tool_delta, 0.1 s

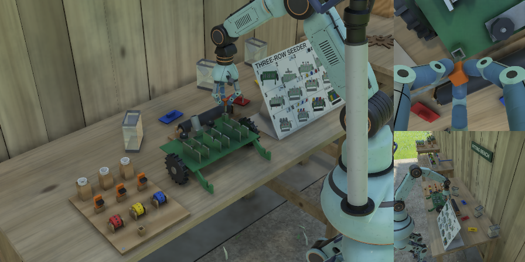R 68 906 1583, -1 100 -6, -94 1 34, 15, tips 0 -16 146, 12 7 145, -15 9 146. Base. Camera 1054, -2 55 84, 100 4 0

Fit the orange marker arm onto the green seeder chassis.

R502500506499498497485t500509496i497499499m510489493 B500500500
